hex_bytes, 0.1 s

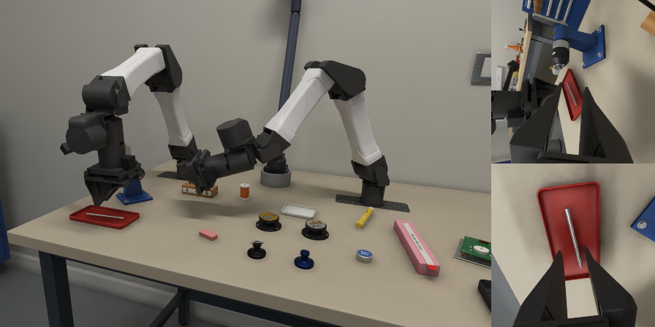R -334 295 728, 1 100 7, 22 -7 97, 28. L -156 244 822, -93 33 17, 35 93 10, 28. Camera 1148, 1 26 97, 100 -3 0

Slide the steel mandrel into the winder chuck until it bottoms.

8007F78048098007F8A05800800800800800800A07
